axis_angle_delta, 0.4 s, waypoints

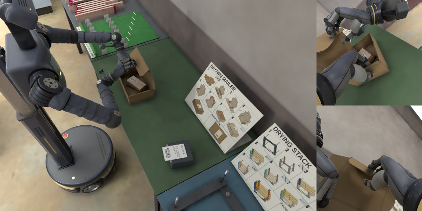R 529 25 988, 97 10 -21, 21 2 98, 25, tips 15 27 124, 22 65 125, 5 69 125, -14 67 122, -28 65 110. L 494 124 859, 1 -21 -98, -5 98 -21, 3, tips 15 -35 123, 21 -53 125, 4 -55 125, -12 -56 122, -28 -60 109. Base. Camera 261 -1010 1933, 24 57 -79, 92 -39 0

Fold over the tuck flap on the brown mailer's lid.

right position: 0.3 0.0 -1.0; rotation: -0.07 1.00 0.00 1.1; gripper: 3.1; thumb: 0.0 -0.1 0.0; index: -0.1 0.2 0.1; middle: -0.1 0.6 -0.1; ring: 0.3 0.5 -0.3; little: 0.0 0.5 0.0
left position: 0.0 0.0 -0.2; rotation: -0.23 0.49 0.84 0.5; gripper: 0.0; thumb: 0.6 -4.0 -2.3; index: -0.2 2.4 -1.3; middle: 0.0 1.3 -0.7; ring: 0.1 0.8 -0.3; little: 0.0 0.1 -0.1
base: 0.0 0.0 0.0
